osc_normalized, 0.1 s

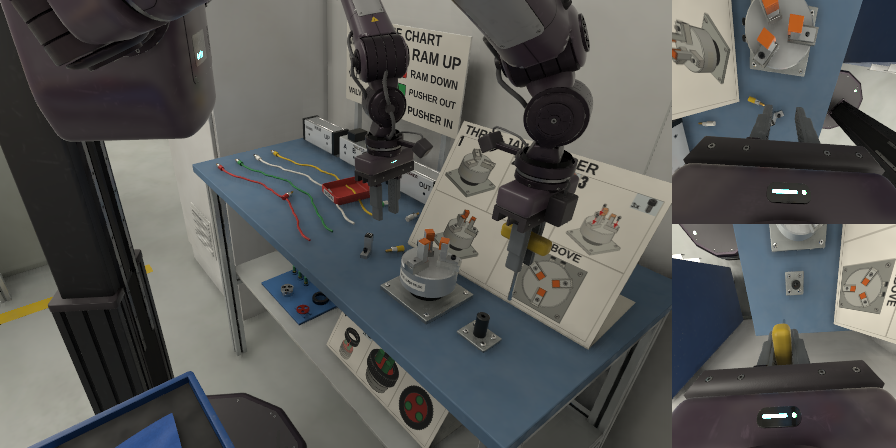R 573 -218 216, 0 0 -100, 85 53 0, 17. L 437 55 149, 6 -6 -100, -84 -55 -2, 32. Base. Camera 270 -707 581, 8 85 -51, 100 -9 0

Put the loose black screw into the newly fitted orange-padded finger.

[0.000, 0.000, 0.000, 0.000, 0.000, 0.000, 1.00, -0.038, 0.066, -0.020, 0.027, 0.008, -0.266, 0.32, 0.000, 0.000, 0.000]
